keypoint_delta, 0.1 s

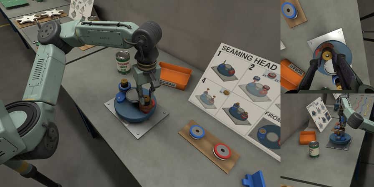R 16 447 418, 0 100 0, -93 0 -36, 28. Base. Camera 596, -1 72 70, 100 2 0

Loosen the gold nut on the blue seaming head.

R500500500483500511516500489 B500500500
